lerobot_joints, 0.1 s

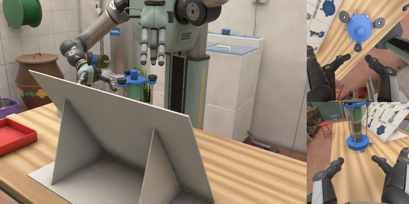R joints 35 38 -53 117 -43 -1 140, 433 92 95, 6 94 -35, 100 -6 0, 70, tips 0 -45 145, 23 101 130, 0 43 147, -23 102 129. L joints -9 136 19 125 -63 39 -167, 406 342 258, -1 0 -100, -69 -72 0, 35, tips 0 27 145, 23 -102 129, 0 -25 146, -23 -101 131. Torso joints 648. Camera 969 977 438, -62 -70 -35, -75 66 2
{"right_j1.pos": 35.1, "right_j2.pos": 37.6, "right_j3.pos": -53.5, "right_j4.pos": 116.5, "right_j5.pos": -42.6, "right_j6.pos": -0.7, "right_j7.pos": 139.7, "right_grip.pos": 56, "right_thumb_x.pos": 0.0, "right_thumb_y.pos": -45.1, "right_thumb_z.pos": 145.1, "right_index_x.pos": 23.0, "right_index_y.pos": 101.4, "right_index_z.pos": 130.3, "right_middle_x.pos": 0.0, "right_middle_y.pos": 42.9, "right_middle_z.pos": 146.9, "right_ring_x.pos": -23.0, "right_ring_y.pos": 102.4, "right_ring_z.pos": 129.4, "left_j1.pos": -9.2, "left_j2.pos": 136.5, "left_j3.pos": 19.2, "left_j4.pos": 125.5, "left_j5.pos": -63.1, "left_j6.pos": 38.8, "left_j7.pos": -166.6, "left_grip.pos": 28, "left_thumb_x.pos": 0.0, "left_thumb_y.pos": 27.5, "left_thumb_z.pos": 145.1, "left_index_x.pos": 23.0, "left_index_y.pos": -102.5, "left_index_z.pos": 129.2, "left_middle_x.pos": 0.0, "left_middle_y.pos": -25.5, "left_middle_z.pos": 146.4, "left_ring_x.pos": -23.0, "left_ring_y.pos": -100.7, "left_ring_z.pos": 130.9, "t1.pos": 647.6}

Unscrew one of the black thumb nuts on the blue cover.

{"right_j1.pos": 35.1, "right_j2.pos": 37.6, "right_j3.pos": -53.5, "right_j4.pos": 116.5, "right_j5.pos": -42.6, "right_j6.pos": -0.7, "right_j7.pos": 139.7, "right_grip.pos": 56, "right_thumb_x.pos": 0.0, "right_thumb_y.pos": -45.4, "right_thumb_z.pos": 145.0, "right_index_x.pos": 23.0, "right_index_y.pos": 102.9, "right_index_z.pos": 128.8, "right_middle_x.pos": 0.0, "right_middle_y.pos": 43.2, "right_middle_z.pos": 146.9, "right_ring_x.pos": -23.0, "right_ring_y.pos": 102.5, "right_ring_z.pos": 129.6, "left_j1.pos": -10.3, "left_j2.pos": 135.9, "left_j3.pos": 19.0, "left_j4.pos": 126.3, "left_j5.pos": -62.3, "left_j6.pos": 37.2, "left_j7.pos": -165.7, "left_grip.pos": 28, "left_thumb_x.pos": 0.0, "left_thumb_y.pos": 27.4, "left_thumb_z.pos": 145.2, "left_index_x.pos": 23.0, "left_index_y.pos": -102.2, "left_index_z.pos": 129.5, "left_middle_x.pos": 0.0, "left_middle_y.pos": -25.9, "left_middle_z.pos": 146.3, "left_ring_x.pos": -23.0, "left_ring_y.pos": -102.9, "left_ring_z.pos": 128.8, "t1.pos": 647.6}
